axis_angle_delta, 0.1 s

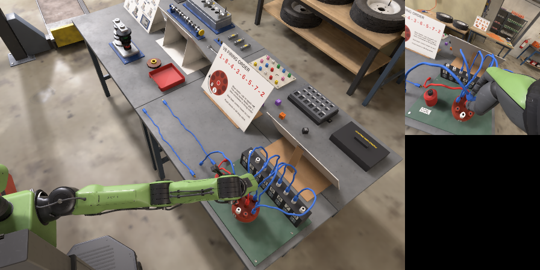R -50 -775 1118, 17 11 -98, 21 -97 -7, 4, tips 16 33 123, 16 59 125, 7 46 62, -11 43 56. Base. Camera -462 -507 2113, 56 -17 -81, -29 -96 0

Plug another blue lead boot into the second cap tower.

position: 0.0 0.0 0.0; gripper: 0.0; thumb: 0.2 1.7 -0.6; index: 0.3 -1.7 -0.7; middle: 0.0 0.0 0.0; ring: 0.0 0.0 0.0
base: 5.5 -0.1 -3.0
